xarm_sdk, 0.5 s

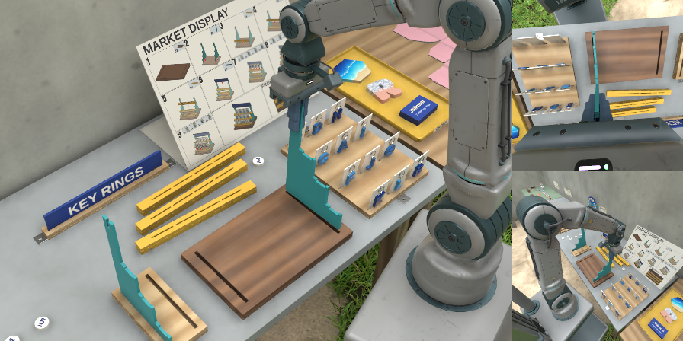R 432 -62 1019, -2 7 -100, 27 96 7, 6. Base. Camera -35 821 1895, 38 -59 -71, -84 -54 0
arm.set_servo_cartesian([432.1, -62.2, 1018.6, 176.2, -2.3, 164.3])
arm.set_gripper_position(45)
base.move(0.0, 0.0, 0.0)

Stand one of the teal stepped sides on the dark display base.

arm.set_servo_cartesian([432.8, -62.5, 1007.1, 176.2, -2.3, 164.3])
arm.set_gripper_position(2)
